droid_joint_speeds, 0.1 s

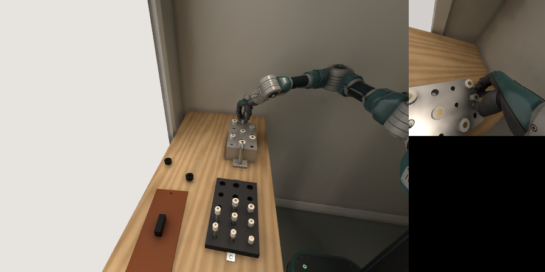R joints 99 77 -99 106 -124 82 -101, 525 -428 954, -1 -1 -100, 68 -74 0, 12, tips 15 33 124, 24 59 125, 6 61 125, -10 43 56, -22 41 51. Torso joints 639. Base. Camera 583 391 1439, 13 -80 -59, -99 -15 -1

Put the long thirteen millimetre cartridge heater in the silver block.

[-0.05, -0.01, -0.02, -0.01, -0.04, -0.05, 0.04, 1.00, 0.000, 0.000, 0.000, 0.000, 0.000, 0.000, 0.000, 0.000, 0.000, 0.000, 0.000, 0.000, 0.000, 0.000, 0.000, 0.000, 0.000, 0.000, 0.00]
